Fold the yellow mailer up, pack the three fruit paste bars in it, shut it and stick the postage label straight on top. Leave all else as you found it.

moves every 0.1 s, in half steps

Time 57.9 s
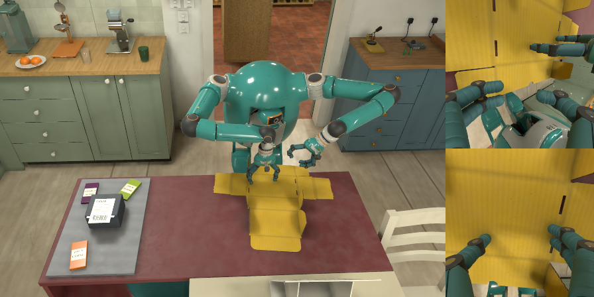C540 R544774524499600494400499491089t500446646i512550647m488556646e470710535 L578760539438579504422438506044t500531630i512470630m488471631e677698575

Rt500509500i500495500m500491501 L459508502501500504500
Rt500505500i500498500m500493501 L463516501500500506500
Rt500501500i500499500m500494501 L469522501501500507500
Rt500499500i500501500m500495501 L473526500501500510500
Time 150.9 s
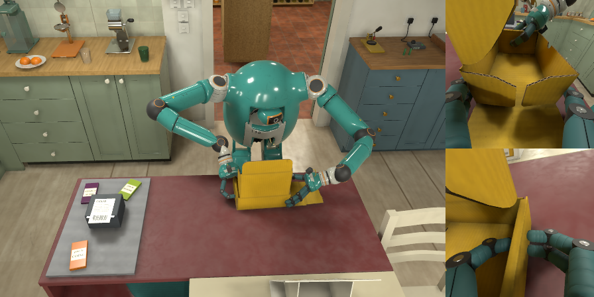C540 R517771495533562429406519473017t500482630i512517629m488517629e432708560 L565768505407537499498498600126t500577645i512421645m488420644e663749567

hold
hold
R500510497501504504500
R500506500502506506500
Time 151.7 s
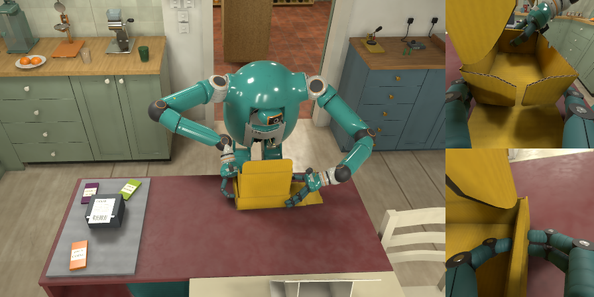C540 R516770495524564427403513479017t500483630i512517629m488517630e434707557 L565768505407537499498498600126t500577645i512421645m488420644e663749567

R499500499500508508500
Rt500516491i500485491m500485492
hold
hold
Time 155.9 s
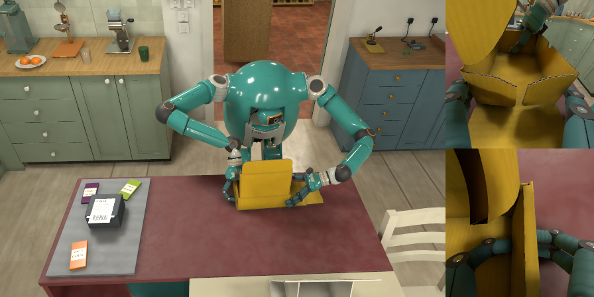C540 R518776496512580441401507488023t500482627i512523629m488522629e443705549 L566768505407537499498498600126t500577645i512422645m488420644e663749567

R493504501498504504500t500510496i500488495m500486494
R493504501t500511495i500487494m500485493
R493502501t500512495m500485493
R492502500499502501500t500512495i500487494m500484493
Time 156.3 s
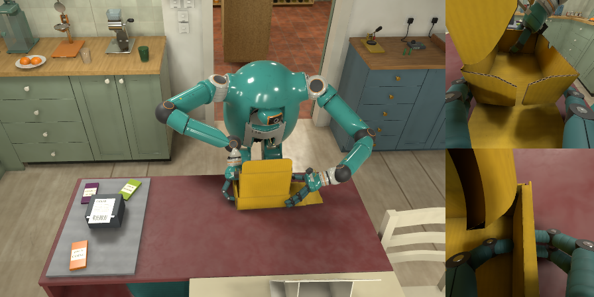C540 R517776496511580441401505490019t500484627i512520629m488520629e442704550 L565768505407537499498498600126t500577645i512422645m488420644e663749567

R492502500t500513495
R493502498t500513494i500487494m500484492
hold
R496504498t500512494i500487494m500483491
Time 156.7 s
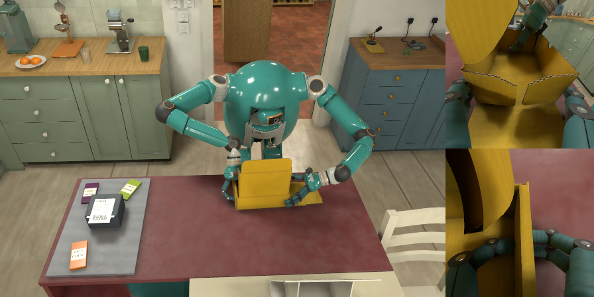C540 R516776496510580441401505490015t500486627i512518629m488518630e442704550 L565768505407537499498498600126t500577645i512422645m488420644e662749567

hold
Rt500513494i500486493
hold
Rm500483490
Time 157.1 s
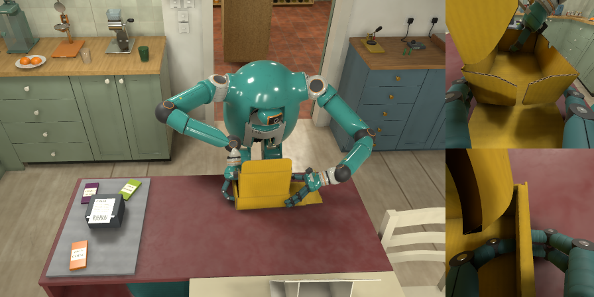C540 R516776496509580441401504491012t500488627i512517630m488517630e442704550 L565768505407537499498498600126t500577645i512422645m488420644e663749567

hold
hold
hold
R499502499496492490500
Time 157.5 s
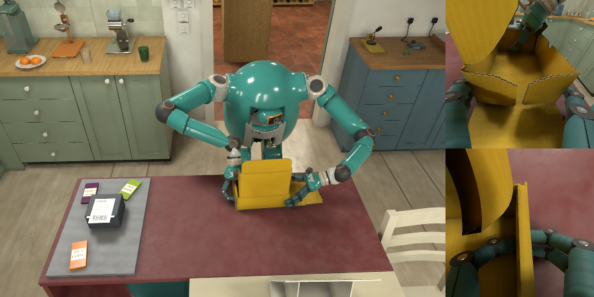C540 R516776496509581441401505491011t500488627i512517630m488517631e443704550 L565768505407537499498498600126t500577645i512422645m488420644e663749567

R500502500497484481500
R499502499498484480500t500510495i500487493m500483489
R503500500498486483500t500510496i500488494m500484490
R503496500498488483500i500488495m500484491
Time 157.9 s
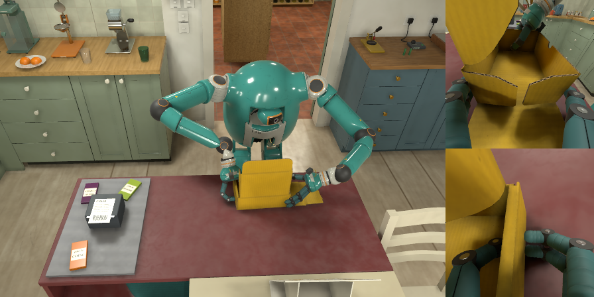C540 R516776495523579443403515482005t500491627i512513628m488513628e437704555 L566768505407537499498498600126t500578645i512423645m488420644e663749567

R503496500499490484500
R503498500499492490500t500511493
Rt500512492
R504500502
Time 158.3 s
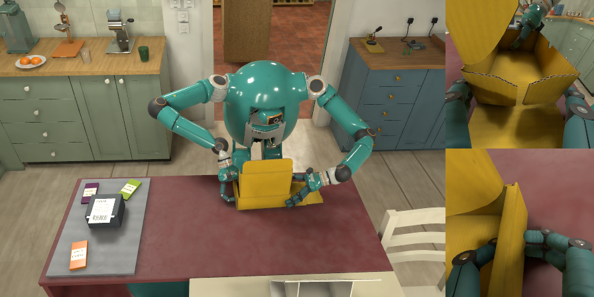C540 R516775496531577444405521477006t500490629i512513629m488513629e434704558 L566768505407537499498498600126t500578645i512423645m488420644e663749567

hold
hold
R504502502496504504500
R504502502492510512500e518502481
R504502502491514514500
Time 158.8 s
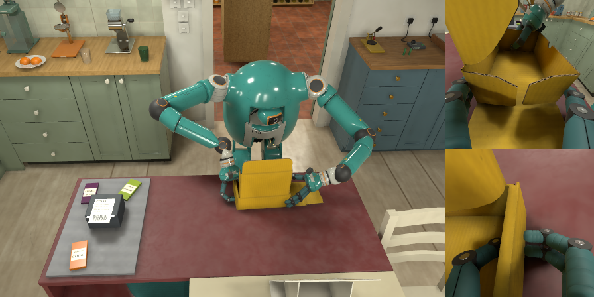C540 R515776495523576440403515481005t500490628i512513629m488513629e435705556 L566768505407537499498498600126t500578645i512423645m488420644e663749567

R504502502489514515500
R503506500484514515500
R503510500478516514500t500513492i500488493m500484490
R501516499478514511500t500516489i500490494m500487494
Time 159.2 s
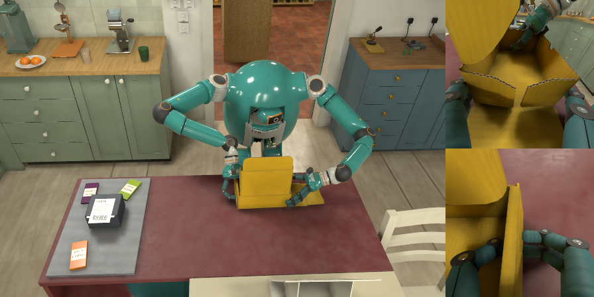C540 R515774496513571431401505487004t500488629i512510628m488510628e439707552 L566768505407537499498499600126t500577645i512420644m488420644e663749567

R502524496478512509500
Lm500502501
Lm500503502
Lm500505503
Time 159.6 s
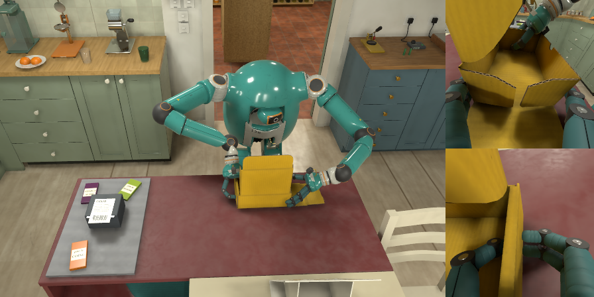C540 R515774496513570430401506487004t500488629i512510629m488510629e439707552 L566768505407537499498499600126t500577645i512421644m488419644e663749567

Lm500506503
Lm500507503
Lm500508503
Rt500516490i500492495m500490495
R503526495485514510500t500512493i500495497m500493497
Rt500510494i500496498m500494498
R503526495485514513500t500509495i500498498m500496498
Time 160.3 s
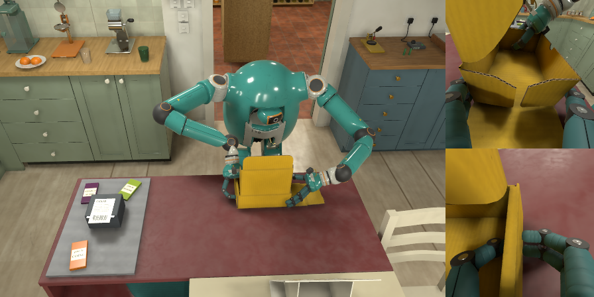C540 R515774496513571431401506488004t500488629i512510629m488510629e439707552 L566768505407537499498499600126t500578645i512421644m488421644e663749567

R503526495485516513500t500508496i500499499m500497499
R503526495487516512500t500507496
Rt500506497i500500501m500498499
hold
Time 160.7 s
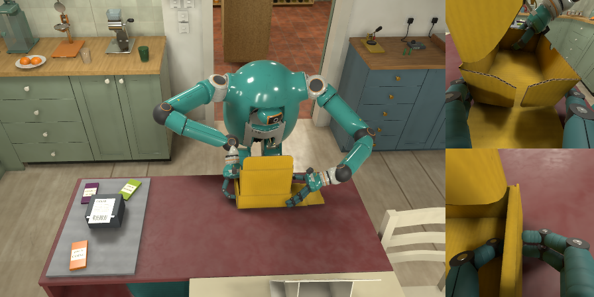C540 R515774496512571430401505488005t500487629i512510629m488509629e440707552 L566768505407537499498499600126t500578645i512421644m488421644e663749567

Rm500499500
hold
Rt500506498i500501500
R504524496t500504498
R503520497490512509500t500502499i500500499m500499500
R503514497491510508500t500499500i500501500m500501500
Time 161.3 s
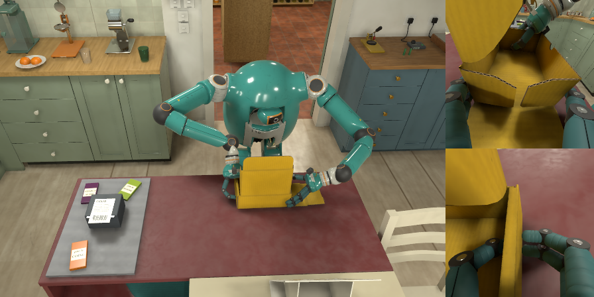C540 R515774496512571431401505488007t500486630i512511629m488509629e440707552 L566768505407537499498498600126t500578645i512421644m488421644e663749567

R503508497493508507500t500498500i500502500m500503500
R504502499493506504500t500497500i500504501m500504500
R507500499t500496500i500505501m500505500
Rt500494500i500507501m500507501
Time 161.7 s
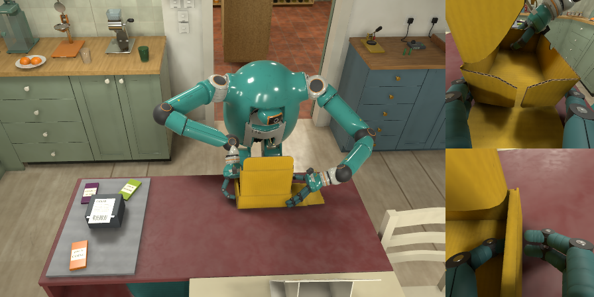C540 R515773495511570430401504489015t500482630i512515630m488514629e440707552 L566768505407537499498498600126t500578645i512422645m488422645e663749567

Rm500506501
R506504500t500498500m500505501
hold
hold
hold
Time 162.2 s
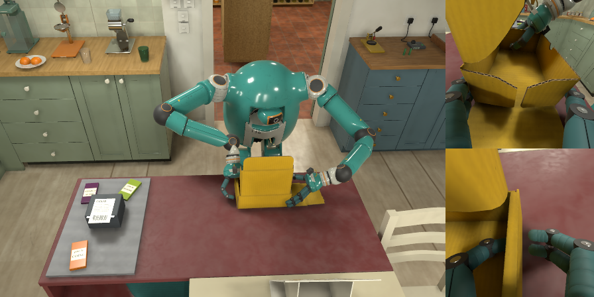C540 R515773495510569429401504489023t500479630i512519630m488519630e440708551 L566768505407537499498498600126t500578645i512422645m488422645e663749567

R506506500498506504500t500507499i500496500m500496500 Lm500498499
R506506498500508506500i500495500 Lm500497499
R506506498498510507500t500506500m500495500 Lm500497499
R507506496498510507500t500498500i500495500m500495500
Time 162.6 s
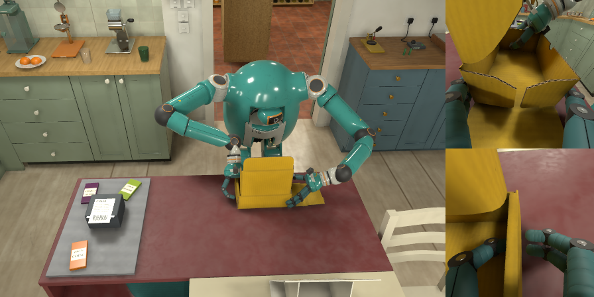C540 R515773495507570429400502492013t500485630i512515630m488515630e441708550 L566768505407537499498498600126t500577645i512421645m488419644e663749567

R507508496498510507500i500495500m500495500 Lm500501500
R504510496497512508500i500495500m500495500 Lt500496502m500502501
Rt500499500i500495500m500495500
Ri500495500m500495500 L497498503
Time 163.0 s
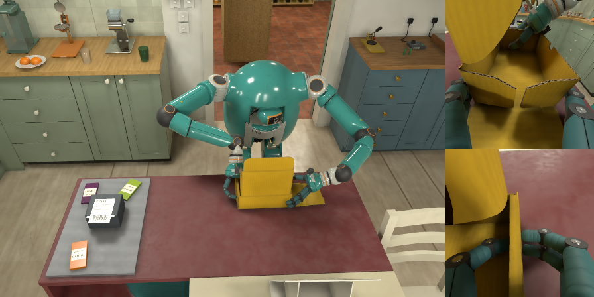C540 R515773495503570429400499495010t500482629i512509631m488510630e444708548 L566768505407537499497497600126t500577645i512421645m488420644e663749567

Ri500495500m500495500 L523484501497500497500
Rt500502500i500500499m500500499 L550464499496500493500
Rt500505498i500499498m500499498 L563446495497498487500
Rt500509496i500497497m500497497 L558438494498498480500
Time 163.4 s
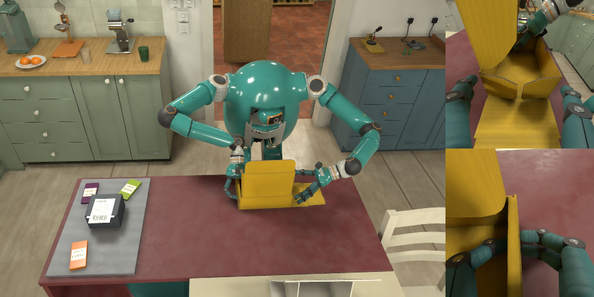C540 R516773494502571429400499496007t500483629i512507630m488508630e445708548 L576760504410544497496499600126t500574647i512428647m488420644e668743569

R500508500t500510494i500494496m500494496 L554436495499498474500t500499501
Rt500509495i500494497m500494497e507502493 L552440499500500473500
Rt500509495i500493497m500493497 L534462502501500480500
L513486499t500499500
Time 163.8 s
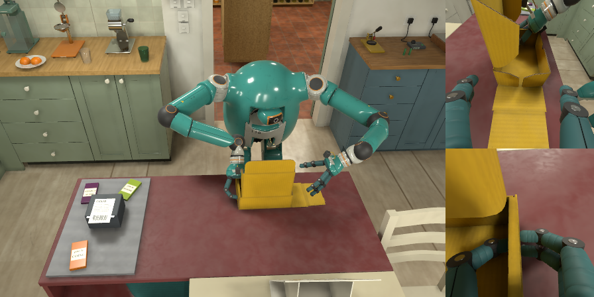C540 R516773494502571429400499496004t500485629i512507629m488507629e445707547 L585750504418557496495500600126t500573647i512428648m488420644e673729569

Rt500510495i500493497m500493497
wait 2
L500502500m500501500
Lt500501499i500499500m500503501
Lt500502498i500498499m500504501
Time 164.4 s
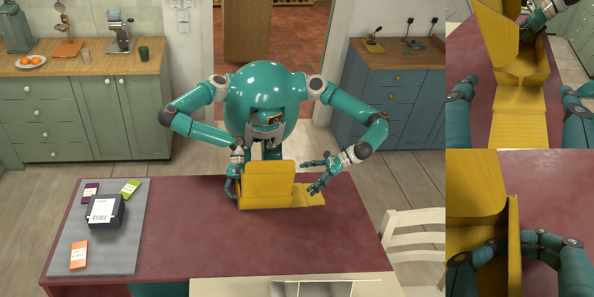C540 R516773494502571429400498496004t500485629i512506630m488506630e445707547 L585750504418558496495500600126t500573647i512427648m488422645e673729569

Lm500504502
Lt500502499
Lm500502501
hold
hold
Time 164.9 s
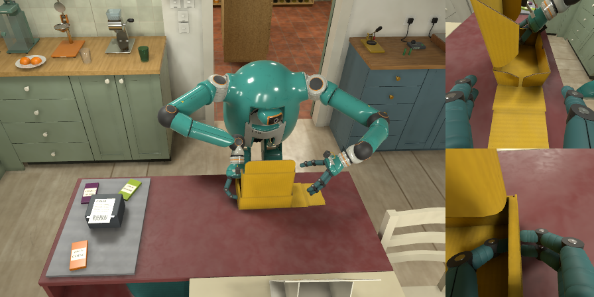C540 R516773494502571429400498496004t500485629i512506630m488506630e445707547 L585750504418558496495500600126t500575646i512426647m488426647e673729569

Rt500511493i500491495m500491495 L504500499509488498500t500496500i500504500m500504500
Rt500517489i500487492m500487492 L508500500519476494500t500488500i500512500m500512500
L511500503522472491500m500512500
Rt500518488i500486491m500486491 L511500501522470491500t500490499i500510499m500511499
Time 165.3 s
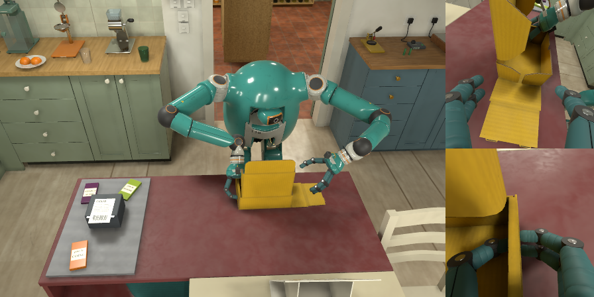C540 R516773494502571429400498496004t500485629i512506630m488506630e445707547 L587750505422562491479488597109t500564646i512438647m488438647e675726571

L511500501522470491500t500493500i500511500m500511500
L511500501522472491500t500494500i500511500m500511500
R500510500 L511500501522472491500t500494500i500512500m500512500e507468505
L511500501522470491500t500494500i500511499m500512498
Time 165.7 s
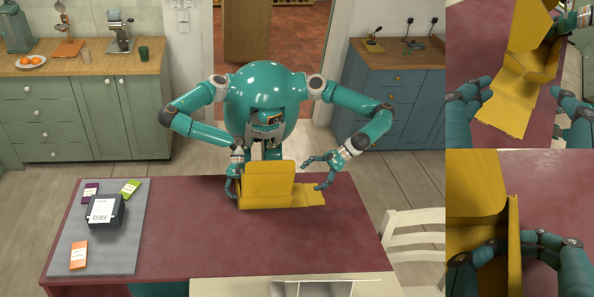C540 R516773494502571429400498496004t500485629i512506630m488506630e445707547 L589750505429569485457475587088t500556646i512451647m488451647e677720572

L511500501522470491500t500493500i500512494m500512493
L510500502523472493500t500492500i500512489m500513487
L511500501523472493500t500491498i500512485m500512486
L510500499523470490500t500491495i500509489m500503493
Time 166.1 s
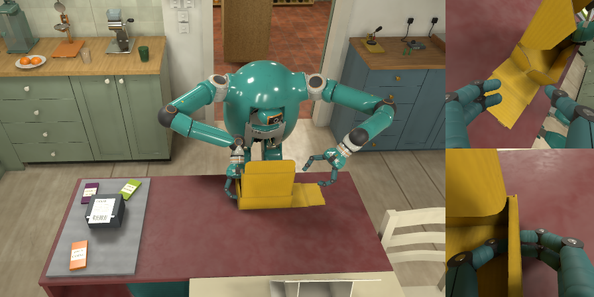C540 R516773494502571429400498496004t500485629i512506630m488506630e445707547 L592751505437576483438465570061t500546645i512467634m488468633e677715572

L510500499523470490500t500491491i500503494m500503495
L508500500522472491500t500490488i500501498m500502498
L510502499522472491500t500488491i500502499m500501499
L508502500522470491500t500489499i500507498m500506498
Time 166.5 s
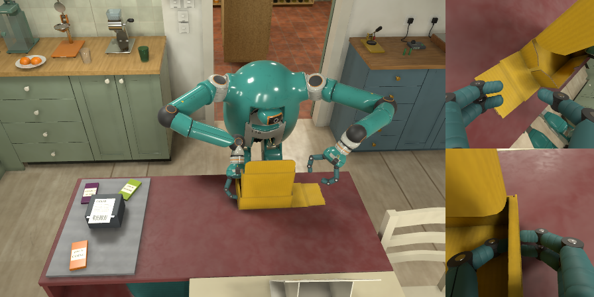C540 R516773494502571429400498496004t500485629i512506630m488506630e445707547 L594751505446582483423460549045t500532633i512470630m488470631e676711571

L507502499522470491500t500501500i500500501m500501500
L507502499522472491500t500501496
L509504498522472491500t500501495i500497501m500498501
L507504499522470491500t500496499i500504499m500504499
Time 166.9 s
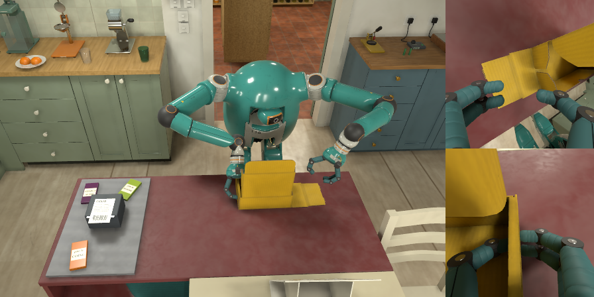C540 R516773494502571429400498496004t500485629i512506630m488506630e445707547 L596752505455588486412459524044t500531630i512471631m488471631e674709568

L507504499522470491500t500501500i500499500m500499500
L507508499523472490500t500500499i500499500
L514526501522478486500
L518550502518484481500t500500499e484500482
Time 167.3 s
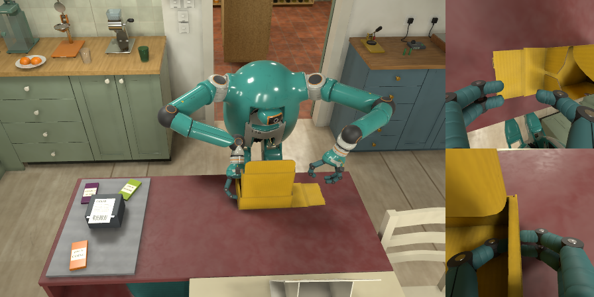C540 R516773494502571429400498496004t500485629i512506630m488506630e445707547 L599756506465594493406465500043t500531629i512471630m488471630e671708564

L517576501514492477500
L511588501511498474500
L506562500508500482500
hold
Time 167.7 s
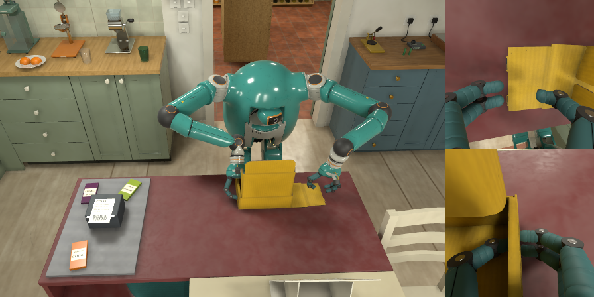C540 R516773494502571429400498496004t500485629i512506630m488506630e445707547 L601770506479598499402479496043t500531629i512470630m488470630e666711560

hold
L500500500
L500506500500500497500
L497524500501496486500
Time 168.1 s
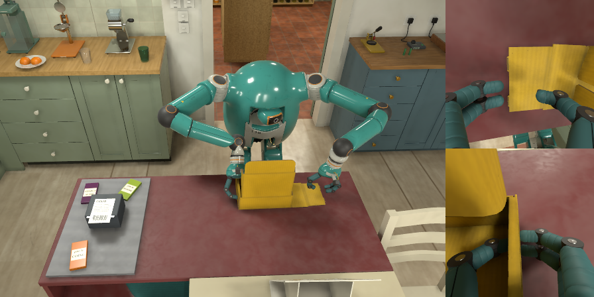C540 R516773494502571429400498496004t500485629i512506630m488506630e445707547 L601770506480598499402480496043t500531629i512470630m488470630e666711559

L493542501500494473500
L490536501500496479500
L490522501
L490508498
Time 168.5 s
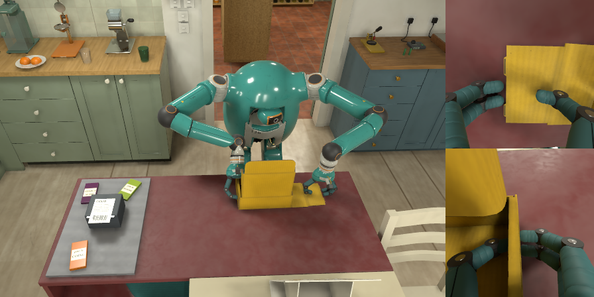C540 R516773494501571429400498496004t500485629i512506630m488506630e445707547 L600777506493600499400493493044t500531629i512470630m488470630e661713555

L487502498
L486502499
L487502498500500503500
L490498498501500516500
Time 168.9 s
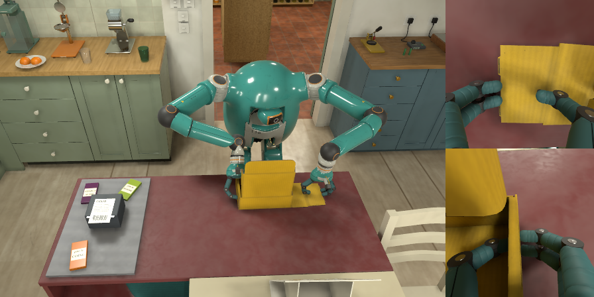C540 R516773494501571429400498496004t500485629i512506630m488506630e445707547 L598777506493600499401493493046t500531629i512468631m488468630e660713554

L494494500498502531500
L497492500498502540500m500504500
L497490500498500540500i500504500m500505500
L497484500498500540500i500505500
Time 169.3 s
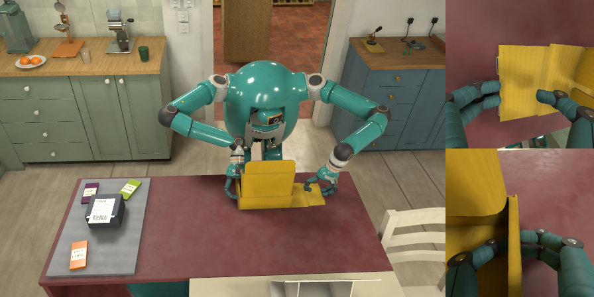C540 R516773494501571429400498496004t500485629i512506630m488506630e445707547 L597774506466594498406466493047t500531629i512467631m488466631e667715561

L494478500498500540500m500506500
L490470498497500535500i500507499m500507499
L486464499497500530500m500508498
L477460499499500523500i500509498m500510498
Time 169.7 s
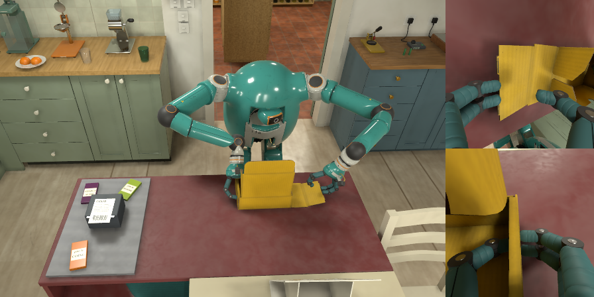C540 R515773494501571429400498497004t500486629i512507630m488507630e445707547 L597768506447585496416447494047t500531629i512467631m488466631e673717567

L469458498499500517500i500509498e500492500
L458460498499502514500m500510498e492490491
L451468496499502511500i500507499
L448480496500500508500i500503501m500504501
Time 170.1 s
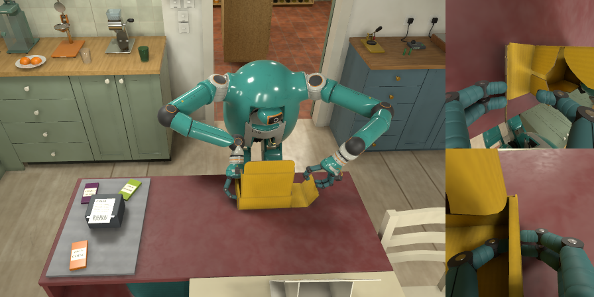C540 R515773494501571429400498497003t500486629i512506630m488507630e445707547 L591759506441581496419441495039t500531629i512475628m488475628e672715566

L451488496500500508500i500499502m500501502
L453496496i500497502m500498503
L461504495500500506500i500495503m500496503
L470514497495500507500i500494503m500495503
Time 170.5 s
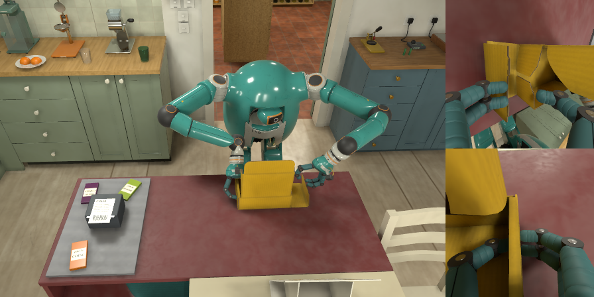C540 R515773494501571429400498497003t500486629i512506630m488507630e445707547 L580758505437578495422437495038t500531629i512475630m488477629e669716562

L480522499491500505500i500493502m500493503
L480516499487500506500i500496500m500494502
L477506499487500509500m500495501
L475498499485500510500m500496501
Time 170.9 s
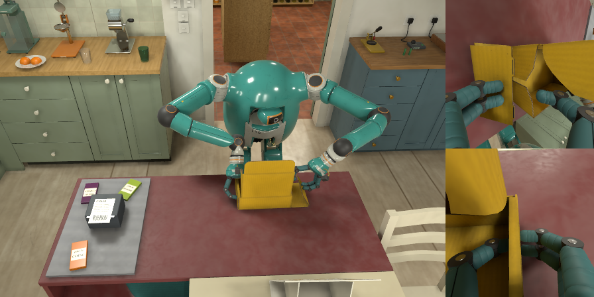C540 R515773494501571429400498497003t500486629i512506630m488507630e445707547 L576760505434574489426433501044t500531629i512470631m488469631e669719563

L476496497487502509500
L483496496491502505500
hold
Lm500501500
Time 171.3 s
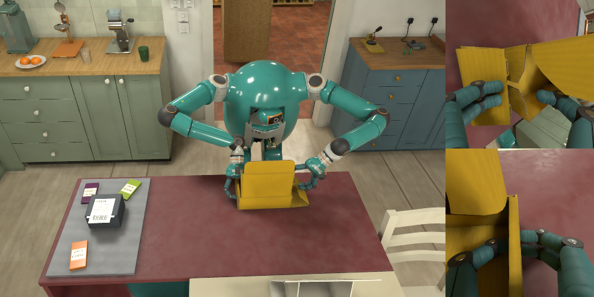C540 R515773494501571429400498497003t500486629i512506630m488507630e445707547 L573759504431571486428431505046t500531629i512470631m488467632e669720563

Lm500502500
L504502499t500495500i500504500m500504499
L514498495503498500500t500494500i500505500m500504499
L530496492i500505500m500504499
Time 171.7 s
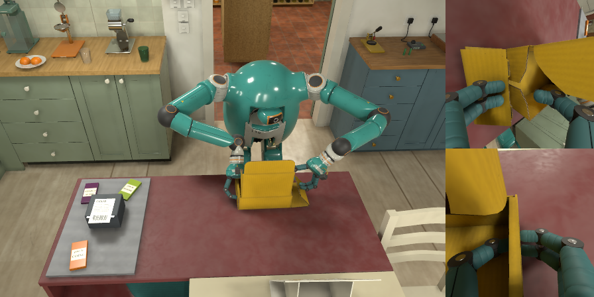C540 R515773494501571429400498497003t500486629i512506630m488507630e445707547 L575759504431571486427431504038t500527629i512473631m488471631e669720563

L544498496504500502500t500497500i500505500m500505500
L552504499506500500500t500498500i500505500m500505500
L555514502506500500500t500498500i500505500m500505500
L552520502t500498500i500499500m500505500
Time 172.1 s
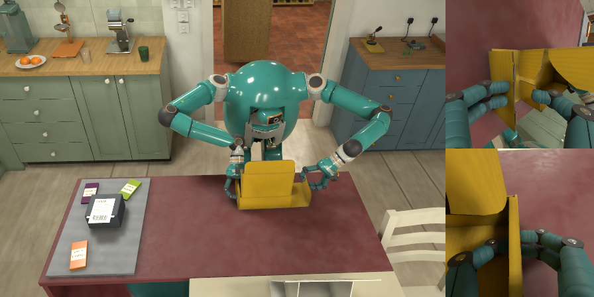C540 R516773494501571429400498497003t500486629i512506630m488507630e445707547 L586760504431571488428431502030t500524630i512478631m488476630e674720568

L548522503503500500500t500498500i500498500m500505500
L545518503t500497500m500505500
L545504503t500497500m500505500
L545492503t500496500m500505500
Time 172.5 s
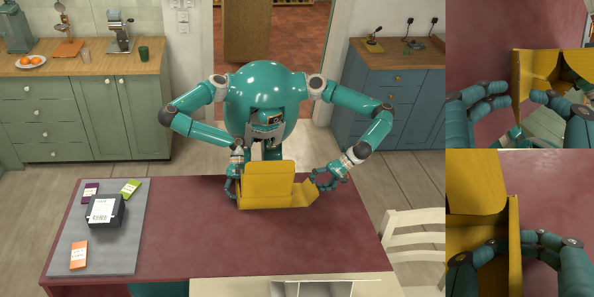C540 R516773494501571429400498496003t500486629i512506630m488507630e445707547 L596762505431572488428431501025t500521630i512476631m488482630e677721573

L542498502501500499500m500505500
L538512501502500496500t500497500m500505500e510490515
L521530500500500494500t500497500m500505500e504498504
L501540499t500497500m500505500
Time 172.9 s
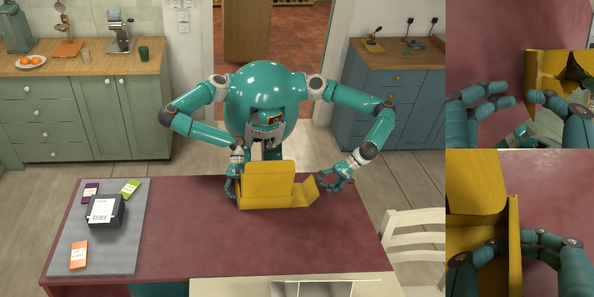C540 R516773494501571429400498496003t500486629i512506630m488507630e445707547 L602765505433573489426432501019t500518630i512476631m488487631e680719576

L482538498t500497500m500505500
L469526495500500503500t500497500m500505500
L459518496500500506500t500497500m500505500
L455524495500500506500t500496500m500505500
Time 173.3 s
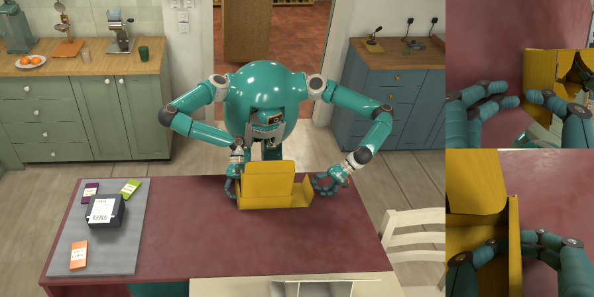C540 R516773494501570429400498497003t500486629i512506630m488507630e445707547 L597769505431572488428431501014t500516630i512476631m488493631e678723574

L447518491496500504500t500496500
L449510494491500502500t500497500
L455502497491502508500t500497500
L463492498492504518500t500497500
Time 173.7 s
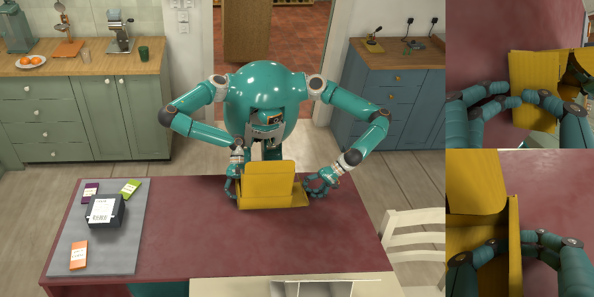C540 R516773494501571429400498496003t500486629i512506630m488507630e445707547 L586770503428567485431428506006t500510630i512478630m488496631e675726571

L463482498491504526500t500496500
L463476498491504529500
L460478498490506533500t500496500
L459484496488508535500t500496496i500506498m500504498
